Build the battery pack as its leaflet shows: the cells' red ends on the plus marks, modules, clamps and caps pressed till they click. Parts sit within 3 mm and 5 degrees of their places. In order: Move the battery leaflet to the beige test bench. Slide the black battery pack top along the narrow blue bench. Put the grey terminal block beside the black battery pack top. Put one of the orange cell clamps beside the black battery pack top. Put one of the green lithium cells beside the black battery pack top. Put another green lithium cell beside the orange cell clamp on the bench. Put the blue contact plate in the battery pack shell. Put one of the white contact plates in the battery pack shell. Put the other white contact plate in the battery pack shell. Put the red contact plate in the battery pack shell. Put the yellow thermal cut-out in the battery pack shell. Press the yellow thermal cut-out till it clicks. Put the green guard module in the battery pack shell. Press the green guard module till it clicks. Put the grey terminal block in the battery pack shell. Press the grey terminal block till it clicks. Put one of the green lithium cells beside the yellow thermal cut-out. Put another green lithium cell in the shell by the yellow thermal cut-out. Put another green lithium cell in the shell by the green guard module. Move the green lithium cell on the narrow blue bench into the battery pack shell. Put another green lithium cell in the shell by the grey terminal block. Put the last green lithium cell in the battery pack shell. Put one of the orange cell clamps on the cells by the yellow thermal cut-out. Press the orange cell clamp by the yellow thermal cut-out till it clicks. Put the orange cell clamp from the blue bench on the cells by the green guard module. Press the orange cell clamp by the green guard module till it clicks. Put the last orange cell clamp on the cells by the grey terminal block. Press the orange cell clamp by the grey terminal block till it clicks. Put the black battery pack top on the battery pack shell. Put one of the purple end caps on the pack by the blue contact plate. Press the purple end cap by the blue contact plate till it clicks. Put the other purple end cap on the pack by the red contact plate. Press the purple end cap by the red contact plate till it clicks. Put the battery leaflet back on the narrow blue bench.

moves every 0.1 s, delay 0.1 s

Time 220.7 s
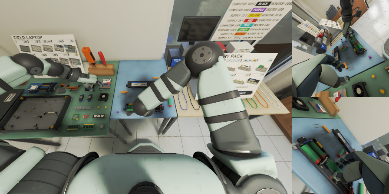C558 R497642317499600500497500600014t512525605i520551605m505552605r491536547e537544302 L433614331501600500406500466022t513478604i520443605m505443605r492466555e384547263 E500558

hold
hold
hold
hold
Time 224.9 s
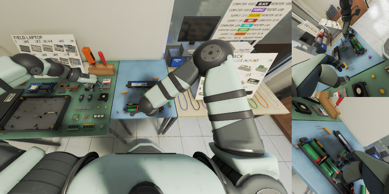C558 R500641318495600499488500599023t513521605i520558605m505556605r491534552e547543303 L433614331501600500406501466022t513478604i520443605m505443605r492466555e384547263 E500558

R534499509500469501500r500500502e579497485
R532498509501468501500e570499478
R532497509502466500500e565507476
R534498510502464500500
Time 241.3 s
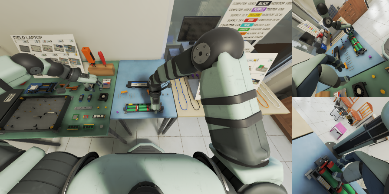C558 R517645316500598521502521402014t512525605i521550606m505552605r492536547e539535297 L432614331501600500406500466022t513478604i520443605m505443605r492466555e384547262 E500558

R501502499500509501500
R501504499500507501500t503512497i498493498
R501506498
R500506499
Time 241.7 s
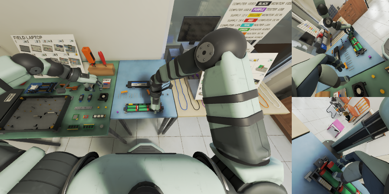C558 R517645316501598521494521402014t512525605i521551606m505552605r492536547e541536298 L432614331501600500406500466022t513478604i520443605m505443605r492466555e384547262 E500558

R500506499
R501504499
hold
hold
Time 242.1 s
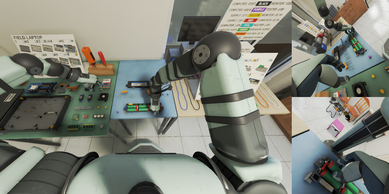C558 R517648316501598520494520402014t512525605i520551606m505552605r492536547e541538299 L432614331501600500406500466022t513478604i520443605m505443605r492466555e384547262 E500558

hold
Rt501506499i499496499m500498500
Rt499500500i500499500m500499500
Rt500499500i500501500m500501500
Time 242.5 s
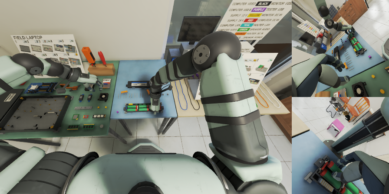C558 R517648316501598520494520402014t512525605i520551606m505552605r492536547e541538299 L432614331501600500406500466022t513478604i520443605m505443605r492466555e384547262 E500558

hold
Rt501500500i500502500m500502500
Rt501499500i500502500
Rt501496500i500505500m500504500
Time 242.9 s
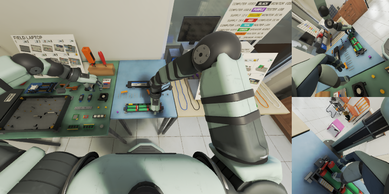C558 R517648316501598521494521402017t512523605i520552606m505554605r492536547e541538299 L432614331501600500406500466022t513478604i520443605m505443605r492466555e384547262 E500558

Ri500506500m500503500
Rt500495500m500501500
Ri500501500
Rt500496500
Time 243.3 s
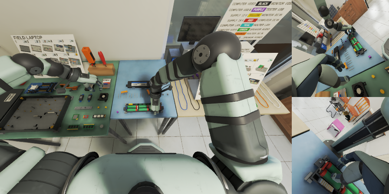C558 R517648316501598521494521402024t513521605i520557606m505556605r492536547e541538299 L432614331501600500406500466022t513478604i520443605m505443605r492466555e384547262 E500558

Ri500499500
Rt500499500r500499501
Rt500503500i500501500r500499504
Rt500504500r500498505
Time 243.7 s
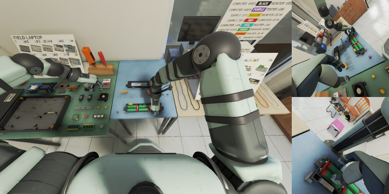C558 R517648316501598521494521402026t512518605i520557606m505556605r492535547e541538299 L432614331501600500406500466022t513478604i520443605m505443605r492466555e384547262 E500558

Rm500501500r500499505
Rr500500504
R500494499t500503500r500500502 L507501501
R500483499i500499499 L517505504
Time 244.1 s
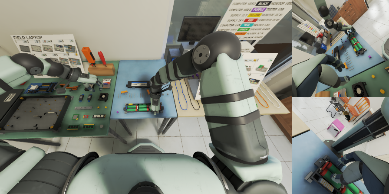C558 R517648316501598521494521402025t512520605i520558606m505557605r492534553e541538299 L433614331501600500406501466022t513478604i520443605m505443605r492466555e384547262 E500558

R504471500500503501500r500500501 L532510508
R510464501500509502500 L546515512
R519466503500518503500r500500501 L555518515
R528475505500527503500r500500501 L559519516501499500500
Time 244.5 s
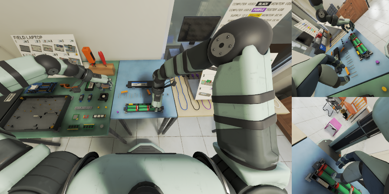C558 R519636317502598521485521403022t513522605i520557605m505557605r492534554e546530295 L447619335500600499406500467022t513478604i520443605m505443605r492466555e389546271 E500558

R533482508500533504500 L560519517
R535485508499535505500 L560519517
R535486508499536505500e559502488 L559519516e539512540
R535487507498536505500 L558519516500499499500
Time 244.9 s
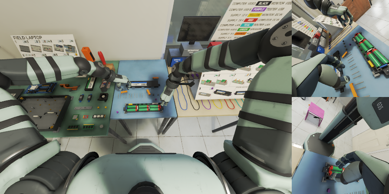C558 R532628320505598518441518421022t513522605i520557605m505557605r492534555e566526290 L471627342500600499406500466022t513478604i520443605m505443605r492466555e403546288 E500558

R535486508498535505500 L558519516
R535486508497535505500 L559519516
R534486509497535505500 L554518515
R534486509496535505500 L545517512501499500500
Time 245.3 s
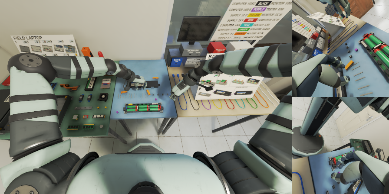C558 R547623324506599512409510461022t513522605i520557605m505557605r492534555e588528281 L496636349501600499406500465022t513478604i520443605m505443605r492466555e421552302 E500558

R534486508496535505500 L530516508
R534485508496535505500 L513515503
R532486508495533505500 L502512500
R528487507495530505500e523513477
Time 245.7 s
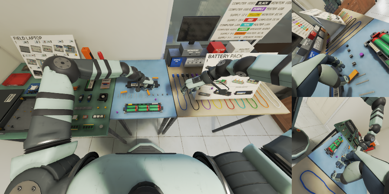C558 R561617327502600503401501511022t513522605i520557605m505557605r492534555e603531269 L506643352500600499407500464022t513478604i520443605m505443605r492466555e434558307 E500558

R520491505497522504500
R510496502
R502499500499502500500
R498499499
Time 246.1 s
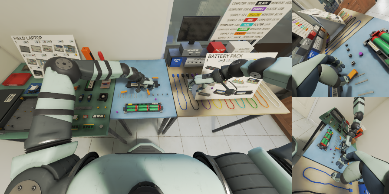C558 R568614330497600499407498536022t513522605i520557605m505557605r492534555e610535261 L506643352501600499407500464022t513478604i520443605m505443605r492466555e434559308 E500558

hold
hold
L499499499
R498499498 L497499499
hold
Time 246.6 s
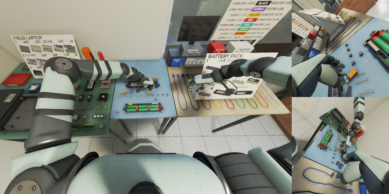C558 R568614329498600499406498535022t513522605i520557605m505557605r492534555e610535261 L506643352501600499407500464022t513478604i520443605m505443605r492466555e434559308 E500558

hold
hold
hold
L500505499
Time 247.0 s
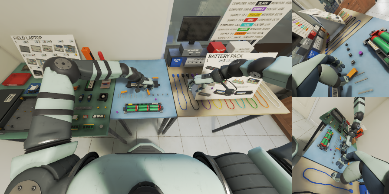C558 R568614329498600499406498535022t513522605i520557605m505557605r492534555e610535261 L506643352501600499407500464022t513478604i520443605m505443605r492466555e434559307 E500558

L500511499500501500500
L500513499
L499511499
L499511499501500500500
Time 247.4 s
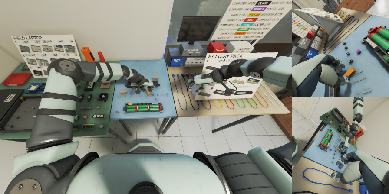C558 R568614329498600499406498535022t513522605i520557605m505557605r492534555e610535261 L506648352501600499406500465022t513478604i520443605m505443605r492466555e435561308 E500558

L499510499
L499506499
hold
hold
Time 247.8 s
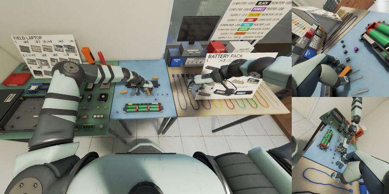C558 R568614329498600499406498535022t513522605i520557605m505557605r492534555e610535261 L506651352500600500406500465022t513478604i520443605m505443605r492466555e435563309 E500558

hold
Lt500497500i500502500m500503500
Lt500495500i500504500m500504500
Lm500504500
Lt500496500i500504500m500505500
Lt500496500i500504500m500505500
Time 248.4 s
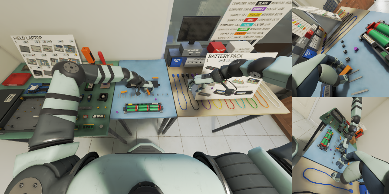C558 R568614329498600499406498535022t513522605i520557605m505557605r492534555e610535261 L506651352500600500406500465014t513474604i520447605m505447605r492466555e435563309 E500558

Lt500496500i500504500m500505500
Lt500499500i500501500m500501500
Lt500495498m500502498r500500499
Lt501490497i499503499m500504498r500500497
hold
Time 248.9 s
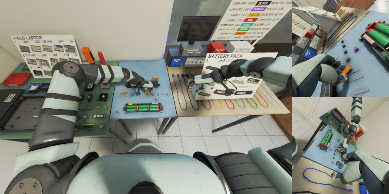C558 R568614329498600499406498535022t513522605i520557605m505557605r492534555e610535261 L506651352500600500406500465011t513473605i520448605m505450605r492466555e435563309 E500558

Li499504499
Lr500500498
L499494499r500500498e498501500
L499484499r500500498
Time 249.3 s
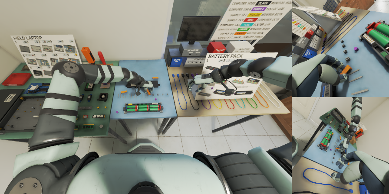C558 R568614329498600499406498535022t513522605i520557605m505557605r492534555e610535261 L506651352500600500406500465010t513472604i520448605m506449605r492466552e435563309 E500558

L493477492500502500500
L485475480500505500500m499505498r500500498
L474480468500508500500
L466489459500511500500
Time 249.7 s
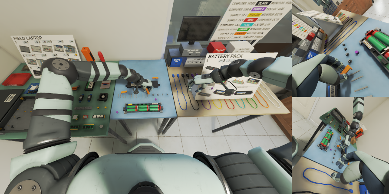C558 R568614329497600499406498535022t513522605i520557605m505557605r492534555e610535261 L503644348500600500405500468010t513472604i520448605m505449605r492466550e430558306 E500558

L461496453499513500500r500499498
L460498452499514500500e458493478
L463499455499513500500
R500499499 L468499460499511500500
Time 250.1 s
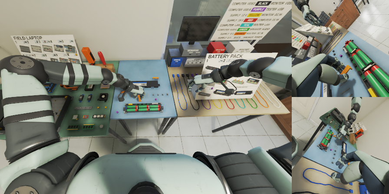C558 R568614329498600499406498535022t513522605i520557605m505557605r492534555e610535262 L488640331501600500401501485010t513472604i520448605m505450605r492466548e414552299 E500558

L477503471500508500500t500492498r500499499
L488509485500504500500
L496510495
hold
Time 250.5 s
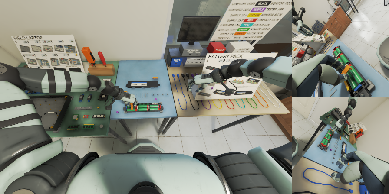C558 R568614329498600499406498535022t513522605i520557605m505557605r492534555e611535262 L478642319501600500400501497010t513472605i520449605m505450605r492465547e404552293 E500558

L500501500
hold
hold
L500502498501505499500
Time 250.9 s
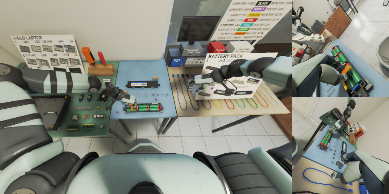C558 R568614329498600499406498535022t513522605i520557605m505557605r492534555e610535262 L478643319501600500400501497010t513472605i520449605m505450605r492464547e404552293 E500558

L500505498502508498500
L500508499501506498500
L500508499
L499505499
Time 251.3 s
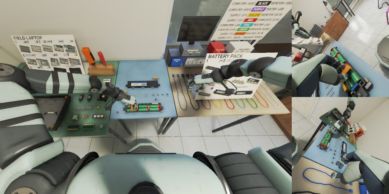C558 R568614329498600499406498535022t513522605i520557605m505557605r492534555e610535262 L478645318503600501400503505010t513472605i520449605m505450605r492464547e405554294 E500558

hold
L499501499
hold
L499501499t499494498i500503499m500503499
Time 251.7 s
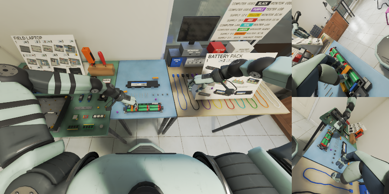C558 R568614329498600499406498535022t513522605i520557605m505557605r492534555e610535262 L478647319503600501400503505010t513472605i520449605m505450605r492464547e405555294 E500558

Lt500498500i500501500m500501500
Lt500501500i500499500m500499500
hold
Li500498500m500499500
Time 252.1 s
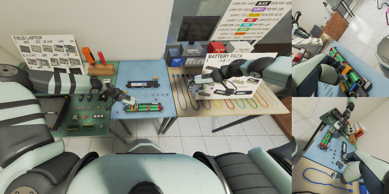C558 R568614329498600499406498535022t513522605i520557605m505557605r492534555e610535262 L478647319503600501400503505011t512473605i520449605m505449606r492464547e405555294 E500558

Lt500501500i500498500m500499500
Lt501503500i500496500m500496500
Li500495501
Li500495501m500496500
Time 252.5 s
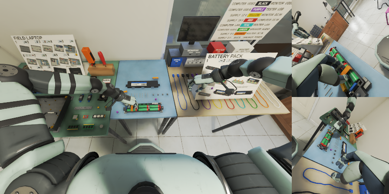C558 R568614329498600499406498535022t513522605i520557605m505557605r492534555e610535262 L478647318503600501400503505014t513475605i520448605m505448605r492464547e405555294 E500558

Li500495501
Lm499500500
Li500496501m500501500
hold
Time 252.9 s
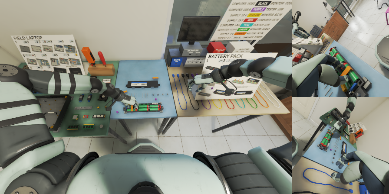C558 R568614329498600499406498535022t513522605i520557605m505557605r492534555e610535262 L478647318503600501400503505019t513477605i520444605m505444605r492464547e405555294 E500558

hold
L500500499
L500497499
L499493499501499501500
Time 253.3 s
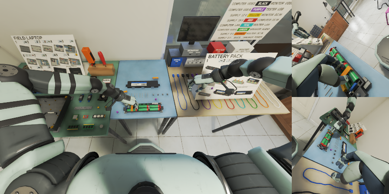C558 R568614329498600499406498535022t513522605i520557605m505557605r492534555e610535262 L478647318503600501400503505020t513477605i519443606m505445605r492464547e405555294 E500558

L499491499500496502500i500501500r500501502
L499493500500493503500t499500500i500503499r500501504
L499497500500495502500i500504499r500500505
L499499499500498501500r500501505
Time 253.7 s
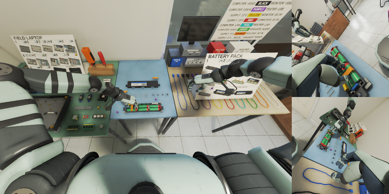C558 R568614329498600499406498535022t513522605i520557605m505557605r492534555e610535262 L478644319500600501400500499020t513477605i520443606m505445605r492465548e405552293 E500558

Lt500499500r500501505
hold
Lt500497500m500502500
Lt500494500i500504500m500505500r500500501
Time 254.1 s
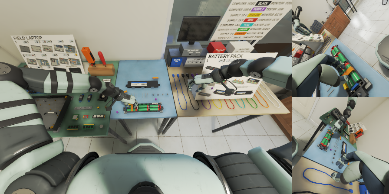C558 R568614329498600499406498535022t513522605i520557605m505557605r492534555e610535262 L478644318499600501400499498018t513476605i520446605m505445605r492466555e405552293 E500558

Lt500494500
Lt500494500i500504500m501505500
Lt500494500i500504500m501505500
Lt500494500i500504500m500505500
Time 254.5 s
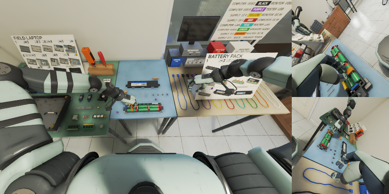C558 R568614329498600499406498535022t513522605i520557605m505557605r492534555e610535262 L478644318499600501400499498008t513470605i520449605m505450605r492466555e405552293 E500558

Lt500494499i500505500m500506499
Li500505500m500505500
Li500505500
Lt500496499i500501499m500501499
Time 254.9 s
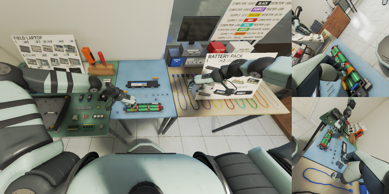C558 R568614329498600499406498535022t513522605i520557605m505557605r492534555e610535262 L478644318499600501400499498000t513464605i520454605m506456605r492466555e405552293 E500558

Lt500493498i499502499m499503498r500500498
hold
Lr500500497
Lt500494498
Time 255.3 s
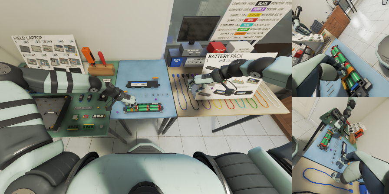C558 R568614329498600499406498535022t513522605i520557605m505557605r492534555e610535262 L478644318499600501400499498000t513463604i519455605m505457605r492466554e405552293 E500558

Lr500500498
L500502499r500500498
L500505499r500499498
L499507499
L499506500r500499499
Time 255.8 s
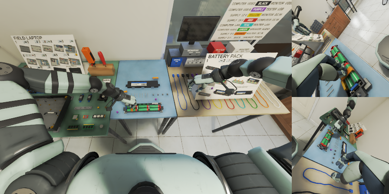C558 R568614329498600499406498535022t513522605i520557605m505557605r492534555e610535262 L478645318499600501400499498000t513463604i519455605m505457605r492466551e405552294 E500558

L499505500
hold
hold
R492503509500505500500t500499499 L499493499i500502499
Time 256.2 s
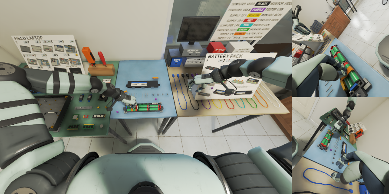C558 R568614330498600499406498535022t513522605i520557605m505557605r492534555e610535262 L478646319500600501400500498000t513463604i519456605m505457605r492465550e405553295 E500558

R484508519500511500500 L498481500t500500499i500498499m500499499r500500501
R475513530500518500500t500499500 L492468501500498500500t500509500i501492500m501491500r500501504
R468516537500523500500 L482462502500497500500t500515500i500489500m500487500r500501505e482484477
R463518541500526500500 L465464507500494499500t500515501i500489501m500488501r500501504
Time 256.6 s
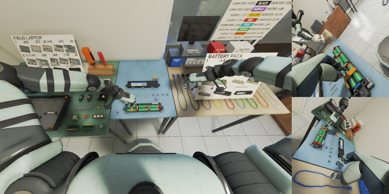C558 R562617337497600499413498549023t513522604i520557605m505557605r492534555e608536268 L477639319499600501400499497000t513464604i520453605m505454605r492465551e403548290 E500558

R460519544501527500500 L449470512500490499500t500510500m500493500
R460519545501527500500 L441474514499489499500i500497500r500500501
R461519546500528500500 L440474514499489500500
R462519546500528500500 L442474513499489500500
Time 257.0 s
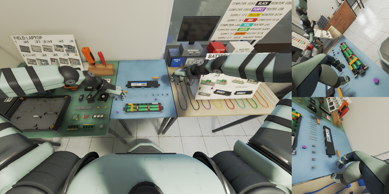C558 R547626355497600499437499577023t513521605i520557605m505557605r492534555e595539286 L458625324500600500401501484023t513479604i520442606m505443605r492466555e391545275 E500558

R462519545501527500500 L446475513500489500500
R463519545501527499500 L455480510500491500500
R464519544501527499500 L467485507500494501500
R468518538501523500500 L483492504499497501500e499501499
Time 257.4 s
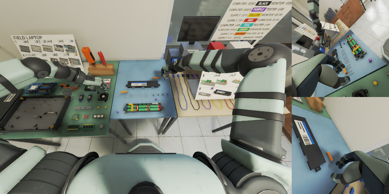C558 R532634375498600499472500596023t513521605i520557605m505557605r492534555e573546302 L436616329501600500405501470024t513479604i520442605m505443605r492466555e385546263 E500558

R475517529501518500500
R487515516501511500500 L501499499
R496513505
R501507500
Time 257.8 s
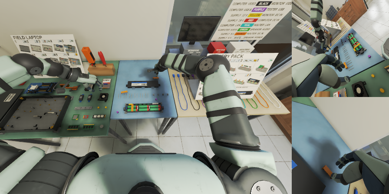C558 R521642387498600500497500600023t513521605i520557605m505557605r492534555e554559308 L432614330501600499406501467024t513479604i520442605m505443605r492466555e385546262 E500558

hold
R501499499
hold
hold
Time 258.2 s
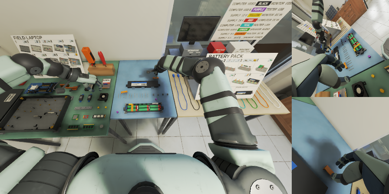C558 R521644388498600501498499600023t513521605i520557605m505557605r492534555e553560309 L432614331501600499405500467024t513479604i520442605m505443605r492466555e384546262 E500558

hold
R503499499 L502499499
L503499499
hold
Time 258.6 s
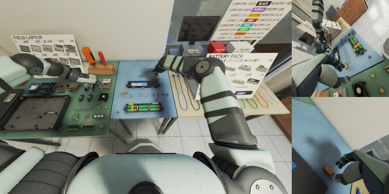C558 R522644388498600501498499600023t513521605i520557605m505557605r492534555e553560309 L432614331501600499405500467024t513479604i520442605m505443605r492466555e384546262 E500558

hold
hold
R501505499500501499500
R501510499 L501499499
R501513499499501499500
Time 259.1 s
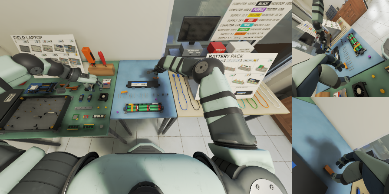C558 R522646388499600500499500600023t513521605i520557605m505557605r492534555e552561309 L432614331501600499405500467024t513479604i520442605m505443605r492466555e384546263 E500558

R501512499
R501511499
R501510498
R500506498
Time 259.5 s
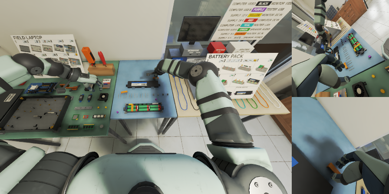C558 R522651388499600499500501600023t513521605i520557605m505557605r492534555e551565309 L432614331501600499405500467024t513479604i520442605m505443605r492466555e384546262 E500558

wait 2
R501499499
Rt500502500i500499500m500498500
Rt500506500i500496500m500495500
hold
